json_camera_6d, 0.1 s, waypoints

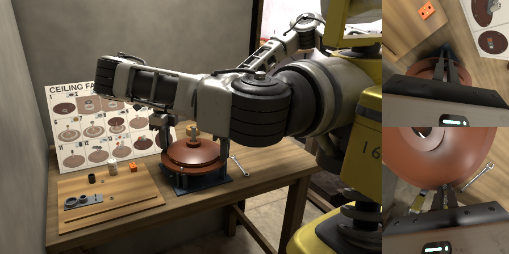R 105 88 874, 1 91 43, 38 -40 84, 10. L -86 58 944, 1 91 42, 38 -39 84, 9. Base. Camera 542, -1 -91 -42
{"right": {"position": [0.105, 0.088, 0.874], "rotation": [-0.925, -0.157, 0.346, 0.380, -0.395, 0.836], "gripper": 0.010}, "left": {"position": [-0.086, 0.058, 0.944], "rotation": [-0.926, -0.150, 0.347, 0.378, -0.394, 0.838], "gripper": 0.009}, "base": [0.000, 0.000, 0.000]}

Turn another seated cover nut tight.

{"right": {"position": [0.103, 0.089, 0.873], "rotation": [-0.641, -0.325, 0.696, 0.768, -0.277, 0.578], "gripper": 0.007}, "left": {"position": [-0.085, 0.058, 0.945], "rotation": [-0.640, -0.319, 0.699, 0.768, -0.278, 0.577], "gripper": 0.007}, "base": [0.000, 0.000, 0.000]}
